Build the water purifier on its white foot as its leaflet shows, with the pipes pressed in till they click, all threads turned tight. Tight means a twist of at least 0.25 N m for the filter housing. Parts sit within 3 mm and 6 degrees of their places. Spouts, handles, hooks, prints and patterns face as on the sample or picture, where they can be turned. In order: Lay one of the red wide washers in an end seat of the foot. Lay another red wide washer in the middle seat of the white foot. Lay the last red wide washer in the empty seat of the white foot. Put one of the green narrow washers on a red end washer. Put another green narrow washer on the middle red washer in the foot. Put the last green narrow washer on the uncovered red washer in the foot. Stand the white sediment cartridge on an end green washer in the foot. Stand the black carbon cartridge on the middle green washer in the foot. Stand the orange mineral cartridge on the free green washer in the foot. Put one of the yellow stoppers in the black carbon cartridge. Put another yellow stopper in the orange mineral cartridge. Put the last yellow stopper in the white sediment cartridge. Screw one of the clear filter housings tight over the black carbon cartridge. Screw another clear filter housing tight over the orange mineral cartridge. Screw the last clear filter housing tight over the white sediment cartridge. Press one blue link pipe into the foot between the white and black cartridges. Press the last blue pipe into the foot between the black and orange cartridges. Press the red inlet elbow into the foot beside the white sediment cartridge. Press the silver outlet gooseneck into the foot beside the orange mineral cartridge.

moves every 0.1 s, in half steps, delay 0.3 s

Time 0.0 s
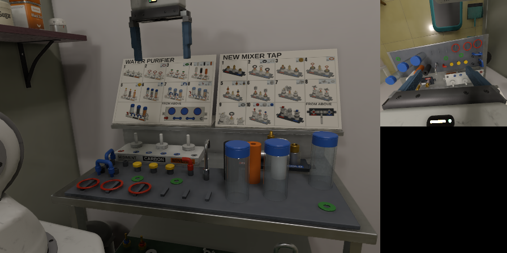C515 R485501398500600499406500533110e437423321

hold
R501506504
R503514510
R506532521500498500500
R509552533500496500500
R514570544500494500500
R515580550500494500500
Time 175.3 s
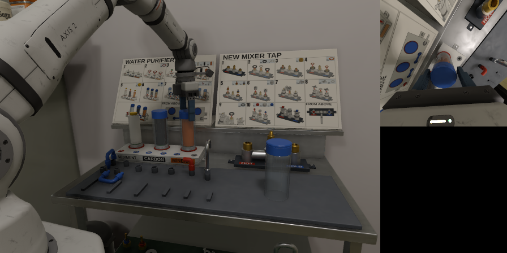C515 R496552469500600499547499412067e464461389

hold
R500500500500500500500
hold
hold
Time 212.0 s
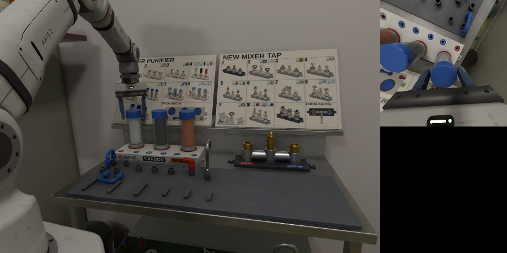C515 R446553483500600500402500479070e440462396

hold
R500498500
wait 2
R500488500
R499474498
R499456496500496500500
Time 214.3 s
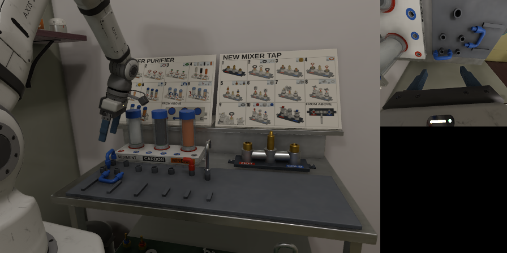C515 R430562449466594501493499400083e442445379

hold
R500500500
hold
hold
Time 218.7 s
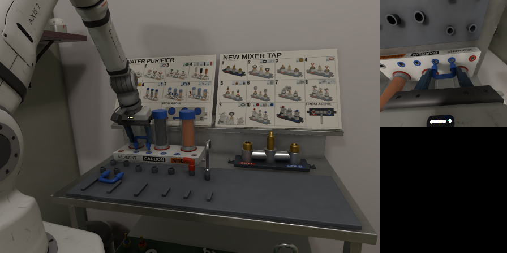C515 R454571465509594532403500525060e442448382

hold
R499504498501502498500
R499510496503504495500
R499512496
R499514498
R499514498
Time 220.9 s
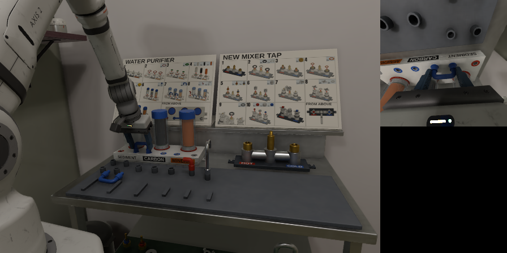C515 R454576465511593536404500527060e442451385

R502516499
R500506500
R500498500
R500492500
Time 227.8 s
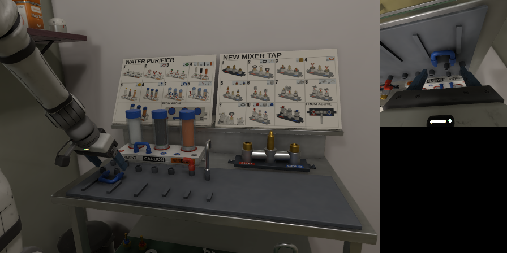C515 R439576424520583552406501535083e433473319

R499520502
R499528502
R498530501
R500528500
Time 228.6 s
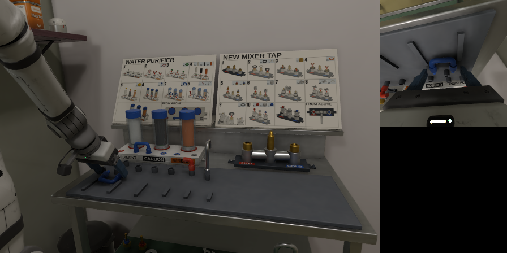C515 R439583425520583552406501535083e433473325

R500500500500500500474
hold
hold
hold
hold
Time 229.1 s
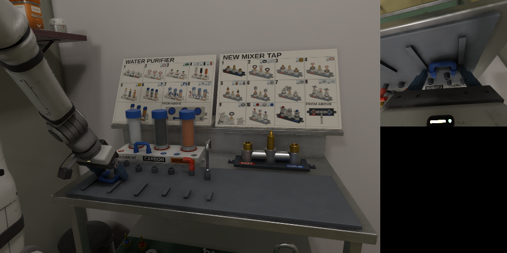C515 R439584425520583552406501535083e433473326

hold
hold
hold
hold
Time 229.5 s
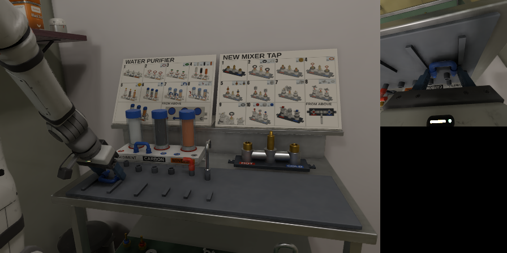C515 R439584425520583552406501535067e433473326

hold
R502500501
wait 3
R500488500
R502474499
R506458498498502501500
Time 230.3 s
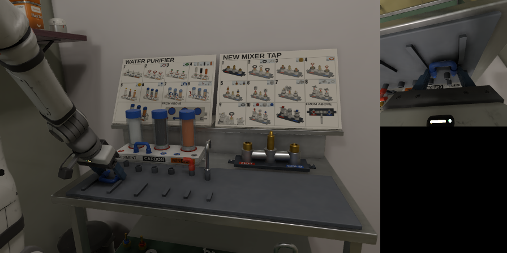C515 R439584425520583552406501535067e433473326

R513452494495508503500
R540458485482522509500
R564470475469534516500
R577482469463542522500
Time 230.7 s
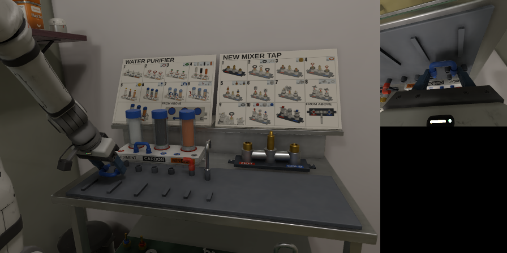C515 R440578425520583551407501536067e433473322

R578486465462546527500
R578486467463546531500
R578484467465546532500
R579484469468546535500
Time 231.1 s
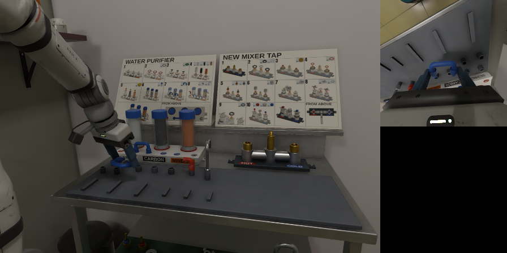C515 R454572419519595526419500559067e434473322

R577484469472546536500
R575484472475546540500
R573482472480546541500
R574480476482546542500
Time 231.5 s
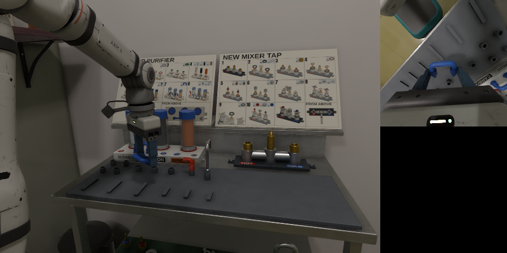C515 R470568413497600499444500583067e439474332

R573478478487546543500
R572478481491546546500
R572478481496546547500
R574478482500544546500
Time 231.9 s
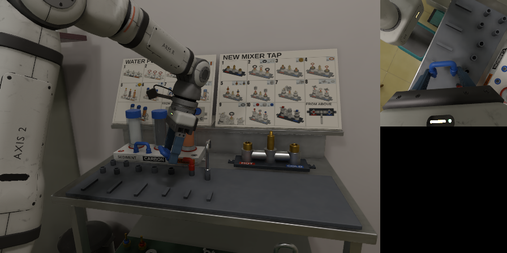C515 R486564407465593491476500597067e452478342

R574476484504544547500
R575478486508546545500
R577488488510546545500
R574510491513542542500
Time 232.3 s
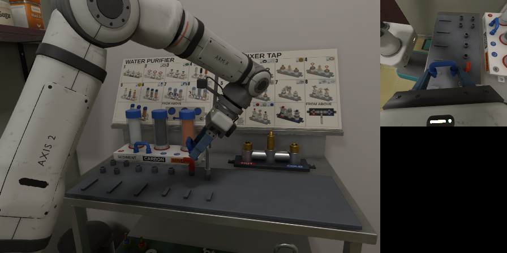C515 R501559404435575506510500600067e469484345

R568538492516538535500
R546568494512526524500
R524586496505514511500
R506580500501506504500
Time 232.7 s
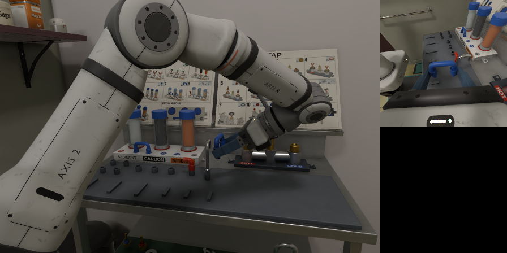C515 R518559402421550536541501591067e486492343

R500562500
R500540500
R500522500
R498508501
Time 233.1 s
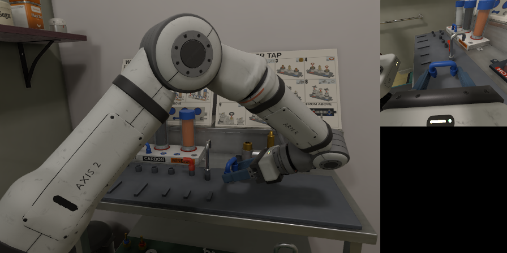C515 R522575401421541546550501586067e497500343

R498502501
hold
hold
R498506499
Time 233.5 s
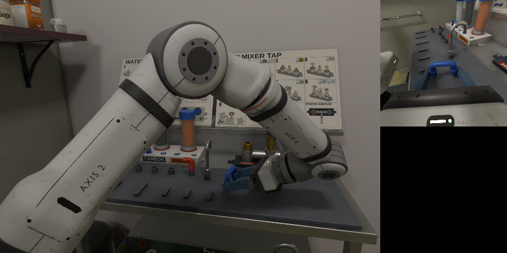C515 R522579401421541545550501586067e499502344

R495512497
R498514499
R500512500
R500508500
hold
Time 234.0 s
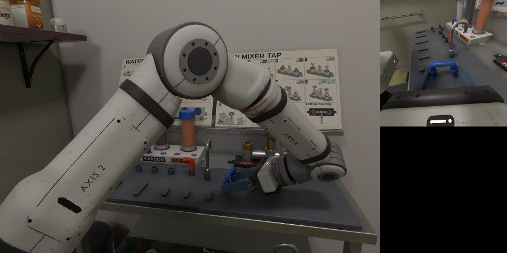C515 R522581401421541545550501587067e499502344

hold
R500504500499500498516
hold
hold
hold
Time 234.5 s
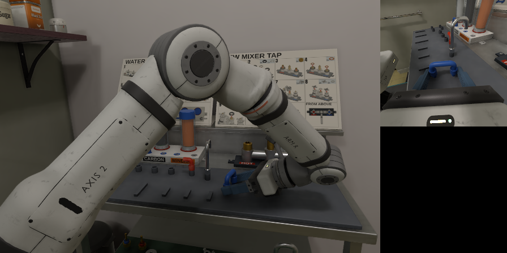C515 R522582401421541545550501586067e500503344

hold
hold
hold
hold
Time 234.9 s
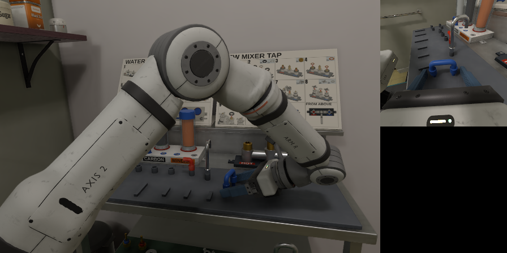C515 R522582401421542545550501586083e500503344

hold
hold
hold
R500486500
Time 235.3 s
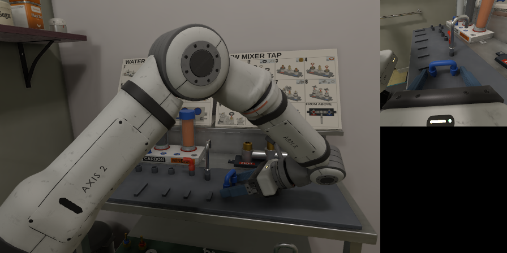C515 R522582401421542545550501586083e500503344

R498472501
R498460501495500491500
R498456501489500480500
R498464501482500470500
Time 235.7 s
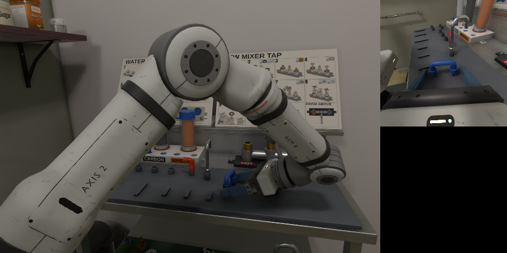C515 R522582401421542545550501586083e499502344

R500480500478500463500
R500488500477500461500
R500490500477500461500
R501494498477500459500
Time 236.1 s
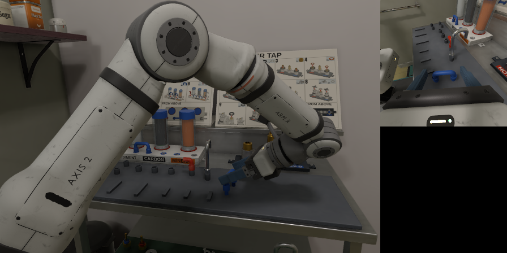C515 R521573401428555542550501586083e491495342

R502494499477500459500
R502492499477500459500
R504492499477500461500
R503492497475500461500
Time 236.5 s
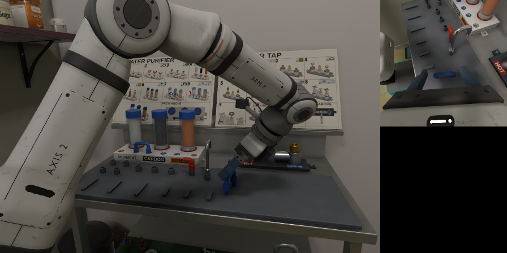C515 R522572401448580530550501586083e479487341

R503492497475500461500
R504490499477500459500
R504488499477500459500
R501488498477500461500
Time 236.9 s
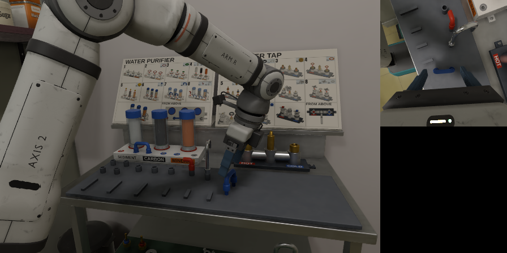C515 R522570400474596514550501586083e467482340

R503490497477500461500
R503494497477500461500
R504498499478500464500
R502508499486500477500
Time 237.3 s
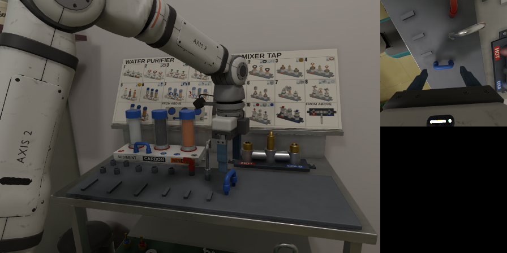C515 R523568400504600497550500587083e458479340

R500516500493500489500
R499514498
hold
hold
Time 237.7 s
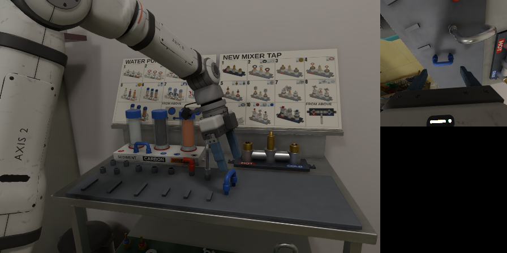C515 R524568400529594483550500587083e454478342

hold
R498510501
R498520501500502500500
R498530501
R498534501
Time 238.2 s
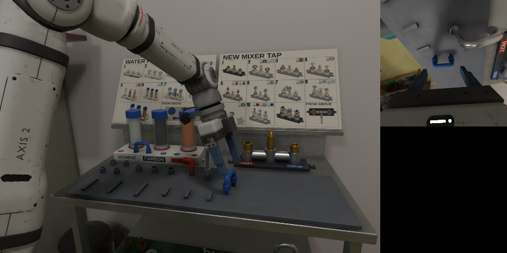C515 R524569399530594482550501587083e454478342

R498532499
R500524500
R500512500
R500504500
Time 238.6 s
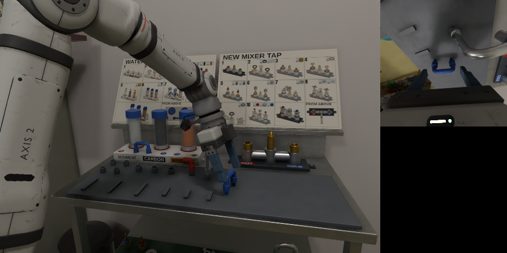C515 R523575400530594482551501586083e455479344

hold
R500500500500500500469
hold
R500498500
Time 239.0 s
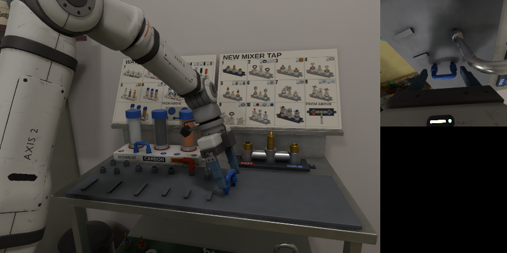C515 R523579400530594482551501586083e456480345

hold
hold
hold
hold
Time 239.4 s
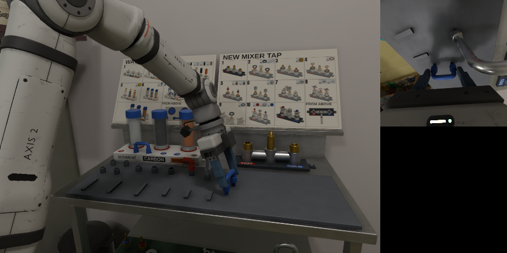C515 R523579400530594482551501586067e456480345

hold
R500500500500500500510
R500500500500500500507
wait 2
R500498500
R499496498500502500500
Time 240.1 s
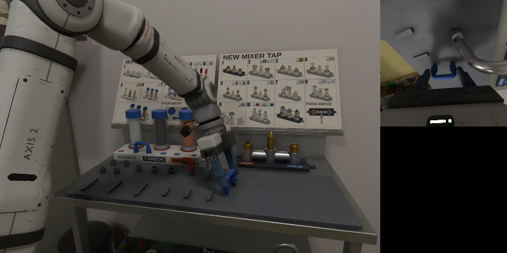C515 R523578400530594482551501586073e456480345

R499494498500502500478
hold
hold
hold
